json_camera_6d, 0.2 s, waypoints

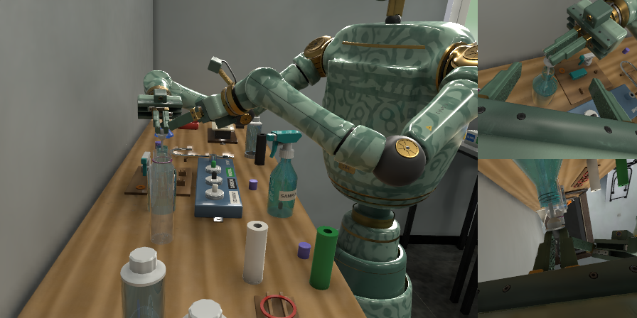R -185 -75 880, 21 62 -76, 97 -1 26, 9. L -117 -89 850, -81 27 53, 47 -25 85, 99. Base. Camera 427, 7 -95 -31
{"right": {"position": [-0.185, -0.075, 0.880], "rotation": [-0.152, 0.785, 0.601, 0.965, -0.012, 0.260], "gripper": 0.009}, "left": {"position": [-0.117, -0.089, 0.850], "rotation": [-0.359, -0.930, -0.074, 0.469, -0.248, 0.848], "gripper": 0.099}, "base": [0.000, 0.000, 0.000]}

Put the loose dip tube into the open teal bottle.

{"right": {"position": [-0.186, -0.059, 0.883], "rotation": [-0.152, 0.785, 0.601, 0.965, -0.012, 0.260], "gripper": 0.007}, "left": {"position": [-0.117, -0.089, 0.850], "rotation": [-0.360, -0.930, -0.079, 0.459, -0.250, 0.852], "gripper": 0.099}, "base": [0.000, 0.000, 0.000]}
